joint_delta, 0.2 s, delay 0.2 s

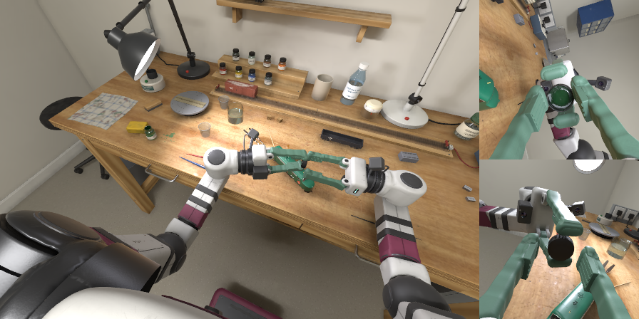R joints 33 8 54 -80 91 -93, 478 -13 1033, -9 100 0, 100 9 0, 43. L joints 13 4 87 -91 62 10, 479 20 1034, 42 -91 1, -1 0 100, 28. Torso joints 803. Camera 120 30 1446, 57 25 -78, 40 -92 0

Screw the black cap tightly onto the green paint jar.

R501489501491493501500 L500500500500500500472
